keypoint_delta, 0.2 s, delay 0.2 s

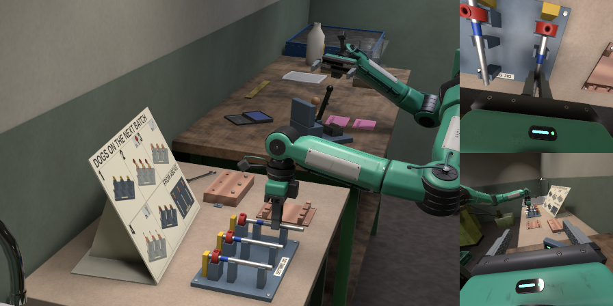R 363 516 2363, -39 7 -92, -92 -7 39, 110. L 157 742 1635, 0 100 0, 29 0 96, 11. Base. Camera 812, 2 33 94, 100 -6 0

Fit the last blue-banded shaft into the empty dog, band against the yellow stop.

R500500500500500500500500500 L479503507496499490502499510 B500500500
